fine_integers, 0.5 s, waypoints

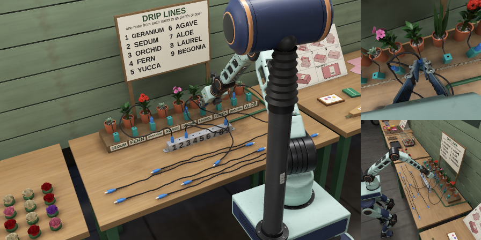R 763 -44 108, 71 4 -70, 5 -100 -1, 12. Base. Camera -688 583 984, 81 -28 -52, -37 -93 -8
76278,-4436,10790,-28745,-680,-12015,1237,0,0,0

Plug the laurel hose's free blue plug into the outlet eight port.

76278,-4439,10789,-28742,-678,-12002,2753,-3,4,0
